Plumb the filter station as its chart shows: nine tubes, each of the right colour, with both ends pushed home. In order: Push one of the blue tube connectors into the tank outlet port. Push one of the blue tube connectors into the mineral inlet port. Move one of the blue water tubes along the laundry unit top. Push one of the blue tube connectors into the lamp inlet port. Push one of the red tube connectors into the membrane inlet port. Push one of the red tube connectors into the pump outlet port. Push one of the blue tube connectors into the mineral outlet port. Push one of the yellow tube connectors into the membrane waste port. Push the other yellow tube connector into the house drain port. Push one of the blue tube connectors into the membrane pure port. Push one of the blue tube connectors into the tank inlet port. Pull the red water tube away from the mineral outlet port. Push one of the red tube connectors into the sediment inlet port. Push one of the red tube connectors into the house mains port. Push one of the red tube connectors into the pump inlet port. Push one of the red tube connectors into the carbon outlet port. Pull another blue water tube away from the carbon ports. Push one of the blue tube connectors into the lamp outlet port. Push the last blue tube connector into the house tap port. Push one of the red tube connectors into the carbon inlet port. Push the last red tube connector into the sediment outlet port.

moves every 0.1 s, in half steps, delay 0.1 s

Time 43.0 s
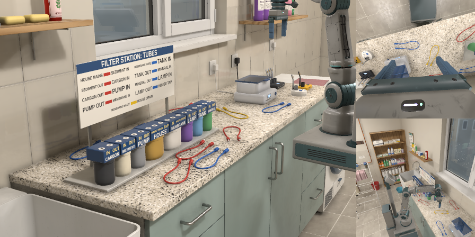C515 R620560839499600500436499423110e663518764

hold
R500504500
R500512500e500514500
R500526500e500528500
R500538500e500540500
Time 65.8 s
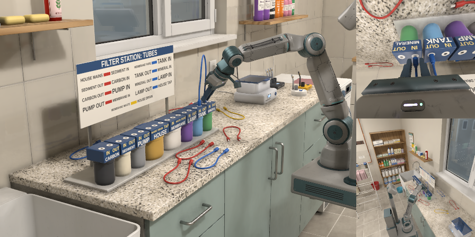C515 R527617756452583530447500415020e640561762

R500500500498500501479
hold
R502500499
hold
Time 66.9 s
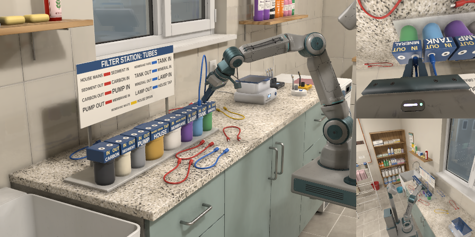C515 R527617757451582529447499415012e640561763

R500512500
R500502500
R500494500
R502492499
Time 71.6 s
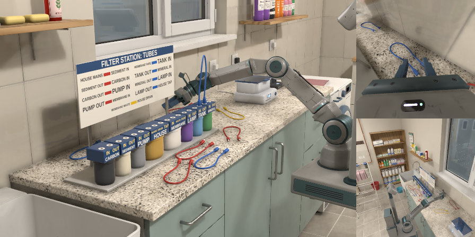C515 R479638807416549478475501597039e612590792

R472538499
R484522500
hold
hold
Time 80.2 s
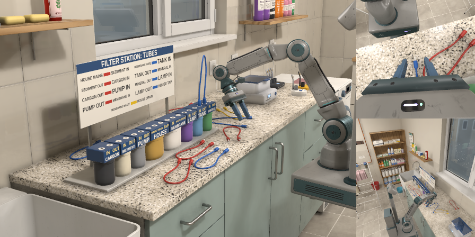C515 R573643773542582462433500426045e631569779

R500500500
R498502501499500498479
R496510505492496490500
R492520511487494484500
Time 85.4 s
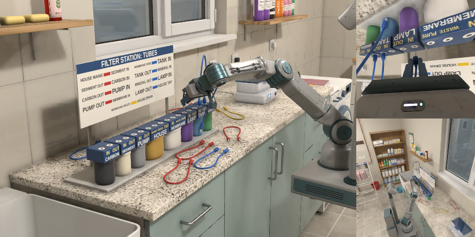C515 R505610719450558564422501438012e601586738

hold
hold
hold
R500500500501500502500
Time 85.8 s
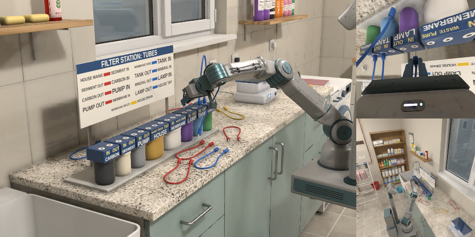C515 R505610719450558564422501438012e601586738

R500508500502500503500
R501518502505500504500
R501518502505500504500
R502514499
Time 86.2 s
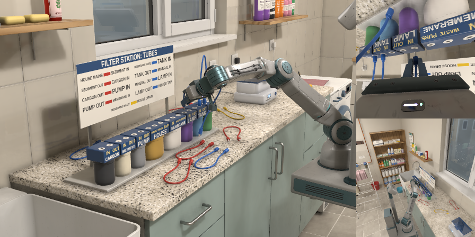C515 R505612719449556565422501438012e602586739

R502514499
R500518500
R501520502
R500524500
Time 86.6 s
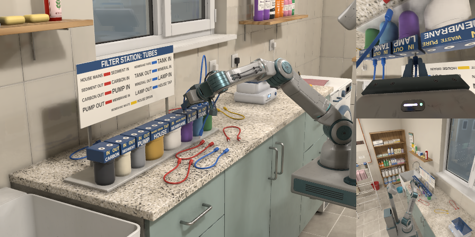C515 R505615719448554566422500438012e602586739

R500524500499500498500
R498526501
R498522501
hold
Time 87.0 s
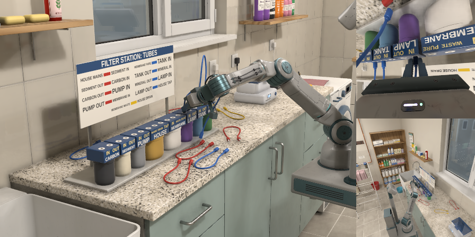C515 R506618719447553566422500438013e601586740

R500504500
R500496500
R500494500
hold
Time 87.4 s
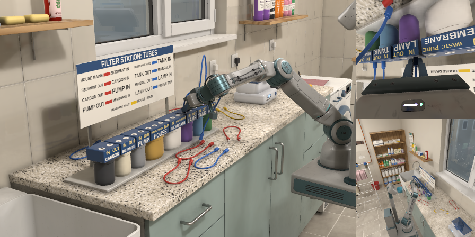C515 R506618719448555566422501438012e601586740

hold
hold
hold
R500494500501500502517
hold
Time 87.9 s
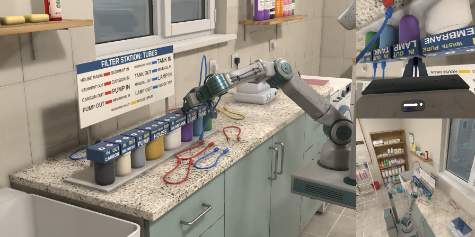C515 R505618719449555566422501438012e601586740

hold
hold
R502502499
R517498481
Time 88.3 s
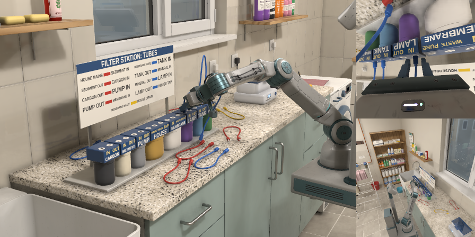C515 R505617719448555566422500438029e601586740

R538494458
R557494443e517486486
R568500446500500500540e521482493
R574512464496494497540
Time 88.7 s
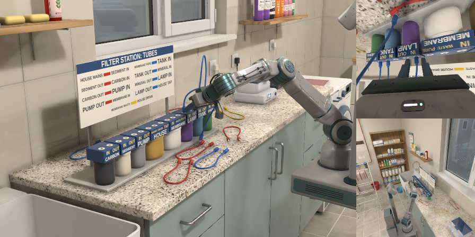C515 R512616712448555566422500438029e604584737

R579524481494488494540
R576536505490478490540
R568544519487470484533
R559544527485468481500
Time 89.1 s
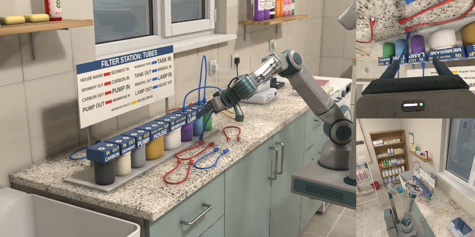C515 R528621707444559559428501431106e613575743

R547542527486468483500e561464564
R525538525488476486500
R508530523492484490500
R498518513495492496500
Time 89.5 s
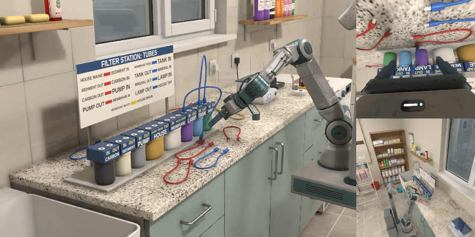C515 R538630713440570540445500417110e626567756

R497508504
hold
R500500500
R503498501
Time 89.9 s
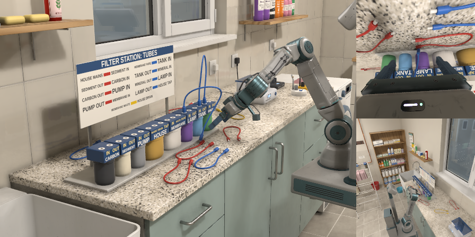C515 R537632714440571536448500415110e627566758

R519480494
R540458482
R564436471
R576426469e578468479
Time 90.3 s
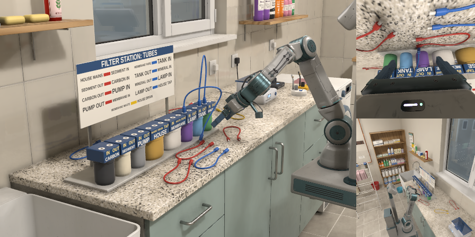C515 R542628713440572536448500415110e631564757

R586420470e591468474
R586420473
R571438479
R550462488500500496500e604486433
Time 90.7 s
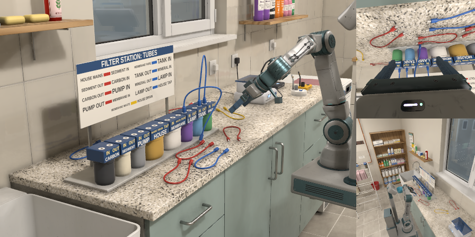C515 R559612706440571536448499415110e651557751

R534478495e604496415
R533478493
R535476492499500498500
R532476496498502497500
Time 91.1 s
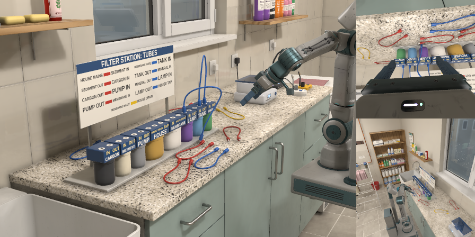C515 R568606704441573536448500415110e672556736

R543490508490502483500
R560506521481500467500
R540538542476500461500
R501574555477500463500
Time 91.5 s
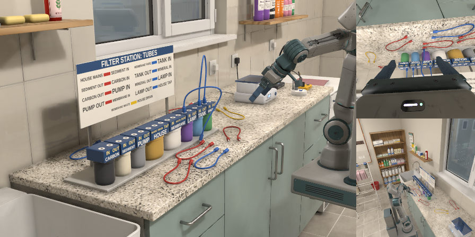C515 R577604705451582530448500415110e681557733

R467594560480502465500
R458594556483502470500
R460580547487500477500
R466564537490500483500
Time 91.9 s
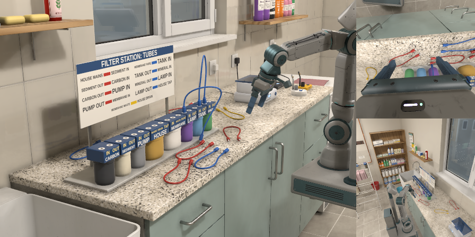C515 R574620716473595517447500415110e670555741

R474548528493500488500
R478538522494500494500
R486522512496500497500
R494508506499500498500
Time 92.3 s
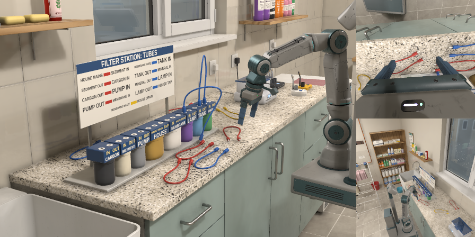C515 R568631722482598512448501415110e658556748

hold
hold
R501504502483514491460
R500506504466528480460
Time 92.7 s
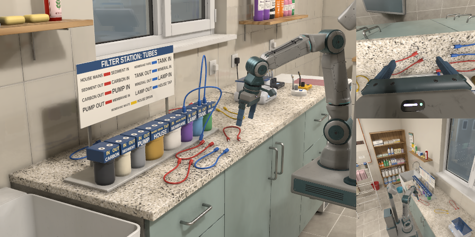C515 R566633723483598511448500415110e656556749

R497508511459536475460
R497508511459536475464
R494508510457536476500
R493510513456536474500
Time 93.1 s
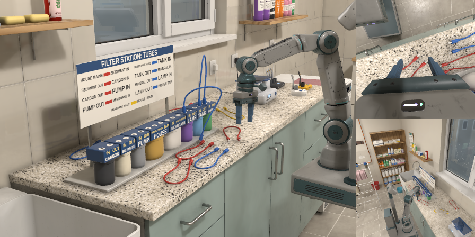C515 R566634725498599487429489430053e650557755

R492510514456534474500
R491508512457534476500
R491510512459536475500
R492512511458536473500
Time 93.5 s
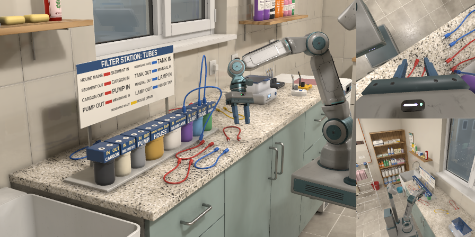C515 R564636727508591459414486452044e643560764

R491514509456536474500
R490516508457534476500
R494524501466530480500
R495530498473522485500e485520543
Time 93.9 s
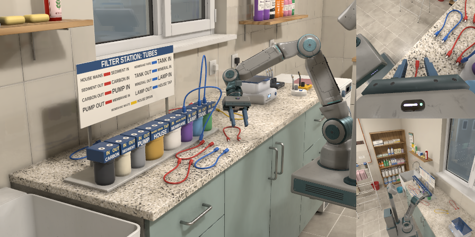C515 R562638729508572431402492480044e639564774

R498522497483512491500
hold
hold
hold
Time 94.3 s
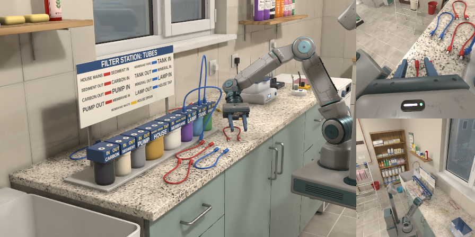C515 R561643729505558419400500494044e636567780

R498516501498500501479
R497530499497502499500
R496534497497502499500
R500528496
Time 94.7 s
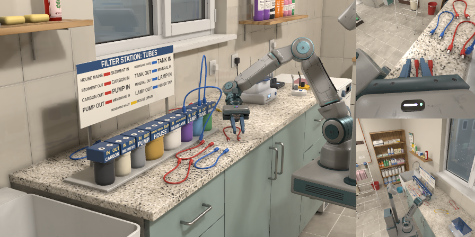C515 R561646729504558418400500495023e635569781

R501522497
R501516497
R501510497
hold
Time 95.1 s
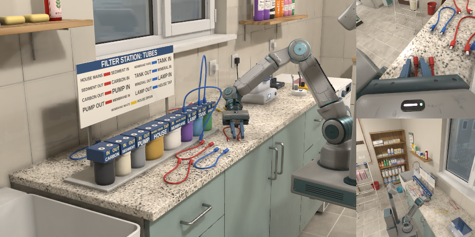C515 R561651729504557418400500495023e632570783

hold
R500498500500500500476
hold
hold
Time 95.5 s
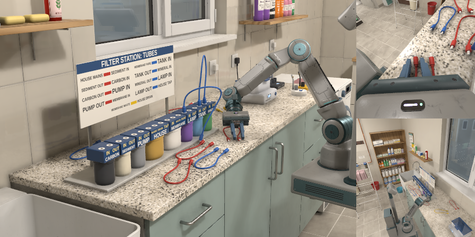C515 R561652728504557418400500495013e632570783

hold
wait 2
R501468506501498502500
R502436512504498503500
R506418515519492510500
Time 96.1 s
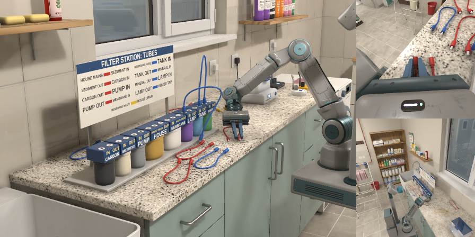C515 R561649729504557418400500495012e633570782

R509420516533484518500
R507426517540480523500
R505434518541480525500
R499442519541482525500
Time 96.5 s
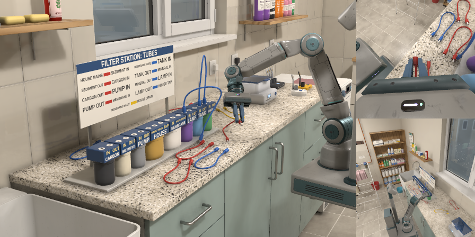C515 R562633732503573432402490485012e644562770

R497446520541482525500
R493452524540482523500
R491456525540480523500
R486460528541480525500
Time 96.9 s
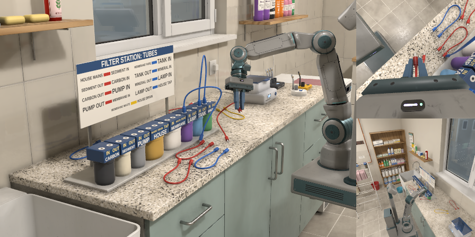C515 R562621736496590457408480467012e651558760

R483464528541482525500
R478468531541482525500
R475472532541482525500
R471476534541482525500
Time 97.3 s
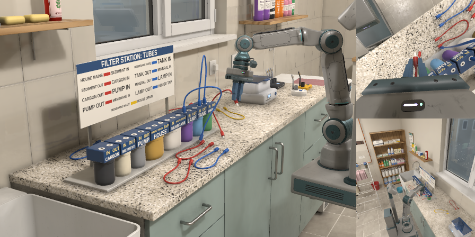C515 R559614742483597484418477448012e656556754

R469480535541480525500
R463484537541480525500
R460488539541482525500
R455492539541482525500
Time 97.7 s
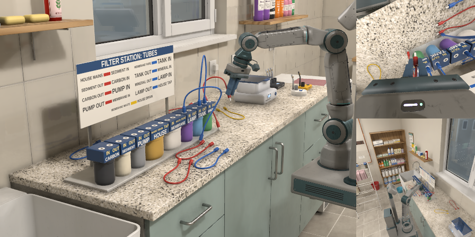C515 R552609750466594509430482431012e659556750

R452496541542482527500
R448500543542482527500
R445504540539482524500
R451508534525488516500
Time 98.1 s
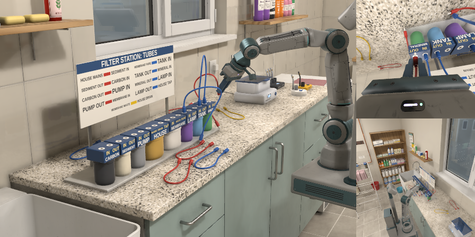C515 R543609757450582528441491420012e659556750

R458510528514494508500
R475506516
R491502505
hold
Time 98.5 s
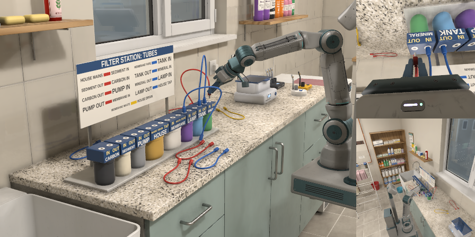C515 R533610764440571537448500415012e655556753

hold
hold
hold
hold
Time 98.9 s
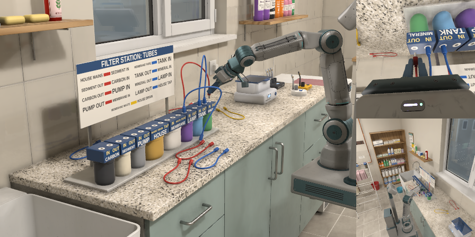C515 R533610764440571537448500415012e655556753

hold
hold
R499510503
R497520504499498503500
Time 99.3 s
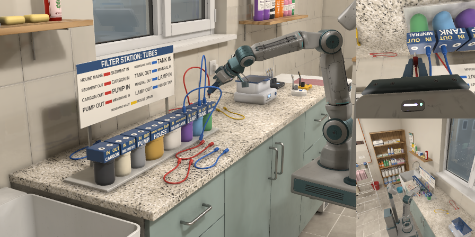C515 R533610764440571537448500415012e655556753

R497522504
R499516503501500502500
R500514500
R500518500
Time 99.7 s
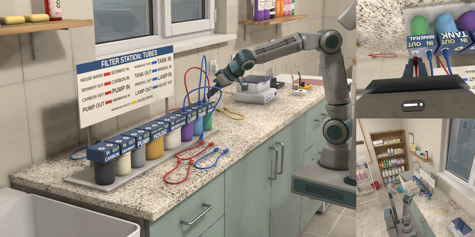C515 R533614765439570537448499415012e654556754

R502522499
R500526500
R500524500
R500528500
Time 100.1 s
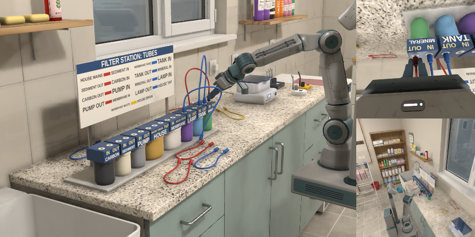C515 R533616765438569537448500415012e654556754

hold
R500518500
R500510500
R500500500
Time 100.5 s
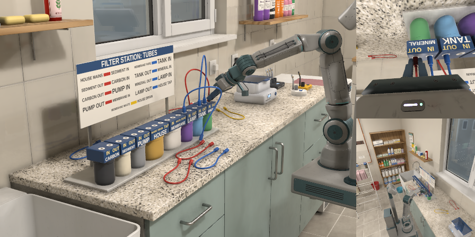C515 R533618765437568538448499415012e654556753

R500498500
hold
hold
hold
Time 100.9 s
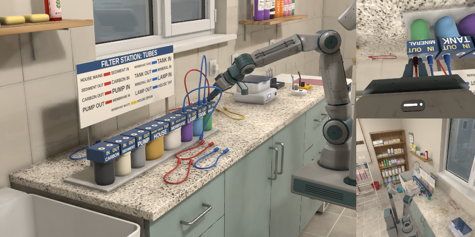C515 R533618765439570537448500415012e653557754

R500500500500500500517
hold
hold
hold
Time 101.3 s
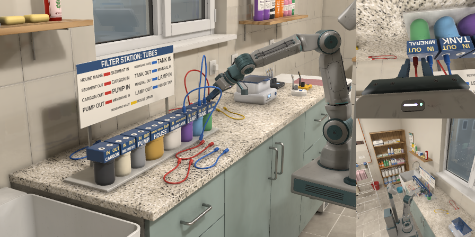C515 R533618765439570537448500415029e653557754

hold
hold
R500500500500500500470
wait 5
R500494500
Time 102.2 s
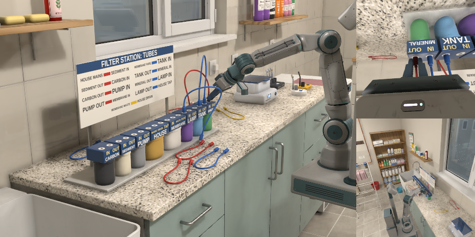C515 R533618765439570537448500415012e653557754

R500484500
R500472500
R501456502
R506436510
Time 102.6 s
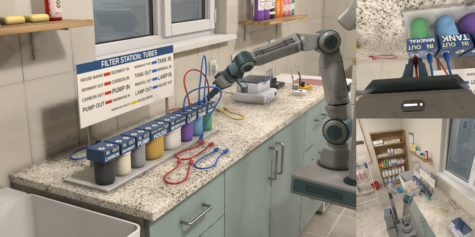C515 R533614765440571537448500415012e653557754

R509428520
R510420526
R513420527
R516424537
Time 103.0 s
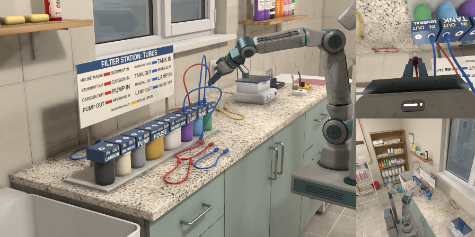C515 R534599769439570537448499415012e657556752

R523430545
R529444557
R536456565
R539468570
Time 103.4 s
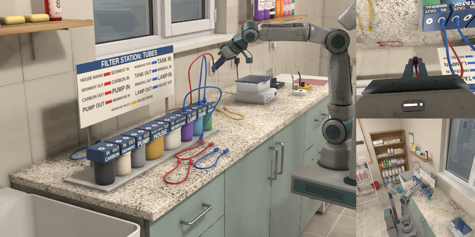C515 R540586779439570536448499414012e661555750

R543476572
R553482567500502500500
R563486552
R572490522e541502447
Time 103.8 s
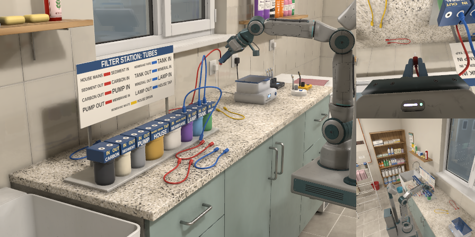C515 R550581793439570537448499415012e667555746

R576496492e548506434
R574500464e552510430
R567504451
R552504457
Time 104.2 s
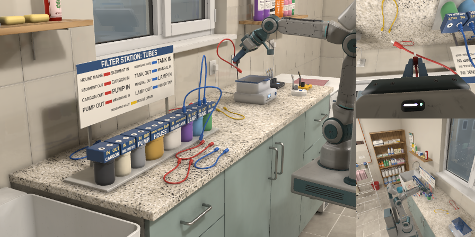C515 R565580790439570537448499415012e677556733

R538504465
R528504473
R525502475
R524502477
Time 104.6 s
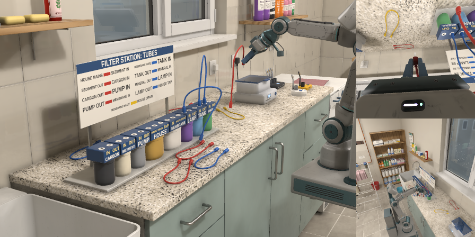C515 R573581783439570537448499415012e685559724

R522502478499500498500
R516502487
hold
R500500500
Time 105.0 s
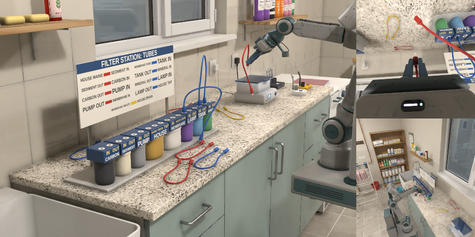C515 R577581779439570537448499415012e689560721

hold
hold
hold
hold
